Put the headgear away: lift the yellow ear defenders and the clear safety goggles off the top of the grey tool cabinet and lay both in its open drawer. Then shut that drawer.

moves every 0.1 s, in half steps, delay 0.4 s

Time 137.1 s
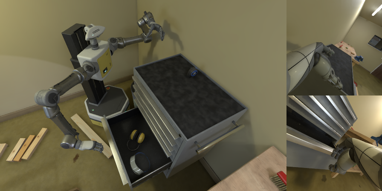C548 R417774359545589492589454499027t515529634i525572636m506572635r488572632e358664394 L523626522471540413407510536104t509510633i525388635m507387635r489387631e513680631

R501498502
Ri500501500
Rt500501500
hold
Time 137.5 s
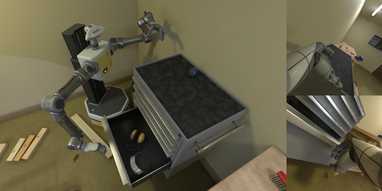C548 R420784361542590490590457501025t515530634i525570635m506571635r488572632e362669393 L523626522471540413407510536104t509510633i525388635m507387635r489387631e513680631

R509496507
R531496517
R554496529
R571498537
R581498543
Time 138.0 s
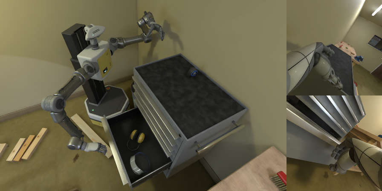C548 R420784361542590490591458501025t515530634i525571635m506571635r488572632e362669393 L523626522471540413407510536104t509510633i525388635m507387635r489387631e513680631

R597498550i501504501
R597496550i501504501m501502500
R594496549i501505501
R594496549e551510491
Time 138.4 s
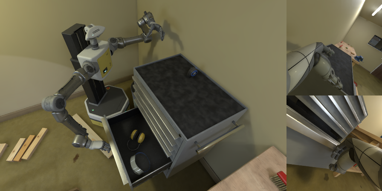C548 R429784365542590490591458500022t515530634i524568635m506570635r488572632e363669392 L523626522471540413407510536104t509510633i525388635m507387635r489387631e513680631

R594496549
R594496549i501505500m500502500
R594496549
R593496548
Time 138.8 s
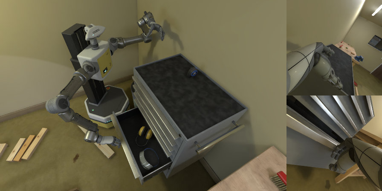C548 R451784376542590490590457501024t515530634i525569635m507571635r488572632e372671390 L523626523471540413407510536104t509510633i525388635m507387635r489387631e513680631

R590496547i501505501
R586496544
R580496541m500499500
R572494539i501505501
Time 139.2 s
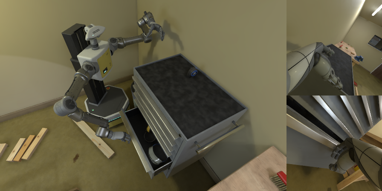C548 R468784385542590490591457501024t515530634i525570635m507572635r488572632e381674389 L523626522471540413407510536104t509510633i525388635m507387635r489387631e513680631

R563496533
R554496529
R547496526i501504501
R540496521
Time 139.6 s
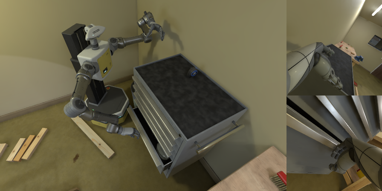C548 R488784395542590490591458501025t515530634i525571635m507572635r488572632e398676390 L523626522471540413407510536104t509510633i525388635m507387635r489387631e513679631

R531496517
R520498511i500501500
R510498506i499498499
hold
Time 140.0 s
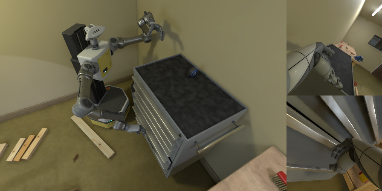C548 R499784401542590490591458501026t515530634i525572636m507572635r488572632e408677391 L523626522471540413407510536104t509510633i525388635m507387635r489387631e513679631

hold
Ri501503501
R494498497
R474498487i501504501
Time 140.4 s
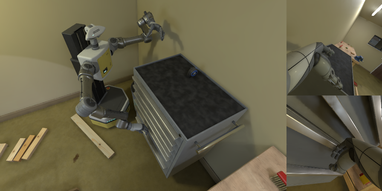C548 R503784402542590490591458501024t515530634i525570635m507572635r488572632e410678392 L523626522471540413407510536104t509510633i525388635m507387635r489387631e513679631

R454494476498500501500t499497500i500506501m500504500r500503500
R437488467t499493500i500507500m500507500r500507500
R430480467t498490500i500508500m500509500r500510500 L497498502
R431472469t498489500i500509499m500510500r500511500
R436466470t498489500i500510500m500511500r500511499
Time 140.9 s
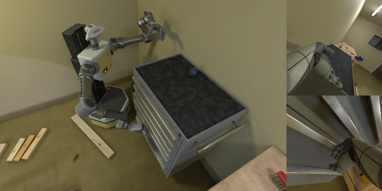C548 R499784401542590490591458501026t515530634i525572636m507571635r488572632e405677391 L524626523471540413407510536104t509510633i525388635m507387635r489387631e513680631

R444464472t498489500i500511500m500511500r500511499
R454464476t498489500i500511500m500511500r500511500
R461468481t498489500i500511500m500511500r500511500
R469474486t498489500i500511500m500511500r500511500
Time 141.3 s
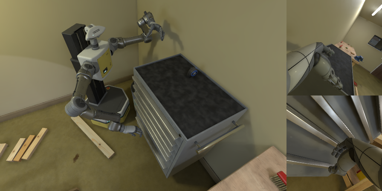C548 R485779394542590489591458501047t513519634i525583635m507583635r488584632e390672389 L523626523471540413407510536104t509510633i525388635m507387635r489387631e513680631

R483486494t498489499i500511500m500511500r500510500
Rt498489499i499509500m500511500r500510500
Rt499492499m500509500r500508500
Rt499495500i500505500
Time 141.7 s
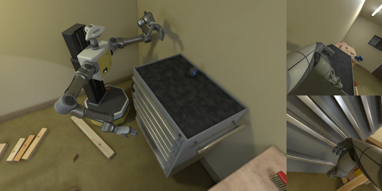C548 R476773389542590489591458501072t511507634i525595636m507595635r488596631e381667390 L523626523471540413407510536104t509510633i525388635m507387635r489387631e513680631

hold
hold
R498498501
hold
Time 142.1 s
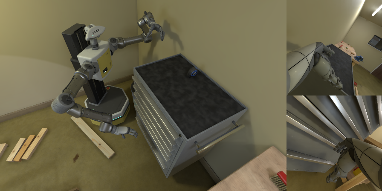C548 R474772388542590490591458501100t509493633i524608636m507610635r488610631e378666390 L523626522471540413407510536104t509510633i525388635m507387635r489387631e513680631

hold
hold
hold
hold
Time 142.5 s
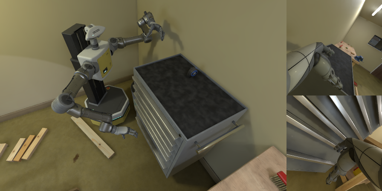C548 R474772388542590490591458501103t509492634i525611635m507611635r488611631e378666390 L523626523471540413407510536104t509510633i525388635m507387635r489387631e513680631

hold
hold
hold
hold
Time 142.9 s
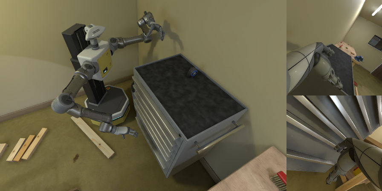C548 R474772388542590490591458501103t509492634i525611635m507611635r488611631e378666390 L523626523471540413407510536104t509510633i525388635m507387635r489387631e513680631

hold
hold
hold
hold
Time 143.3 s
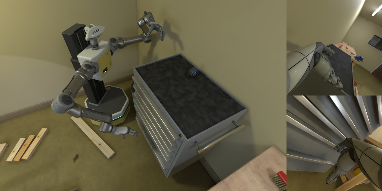C548 R474772388542590490591458501103t509492634i525611635m507611635r488611631e378666390 L523626523471540413407510536104t509510633i525388635m507387635r489387631e513680631

done
